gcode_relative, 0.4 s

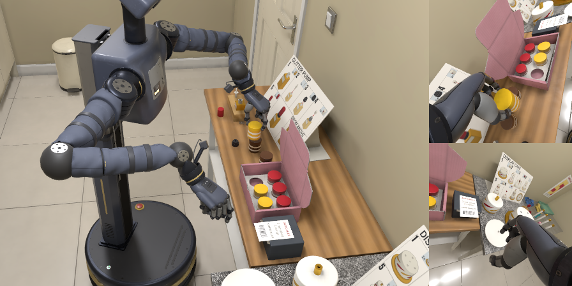R 441 -420 202, 5 -2 -100, 96 -26 5, 38, tips 15 10 124, 14 83 125, 7 44 74, -10 40 66, -21 39 60. L 478 89 178, -1 -4 -100, -95 31 0, 29, tips 17 -16 124, 16 -76 125, 7 -45 63, -10 -43 56, -22 -42 51. Base. Camera 610 -1308 1187, -16 77 -62, 97 23 4

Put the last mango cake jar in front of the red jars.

T1 G91 G1 X0.0 Y0.0 Z0.0 A0.0 B0.0 C0.0 S38.0
T2 G91 G1 X24.6 Y-89.1 Z-16.7 A-0.2 B-0.1 C-4.2 S14.2
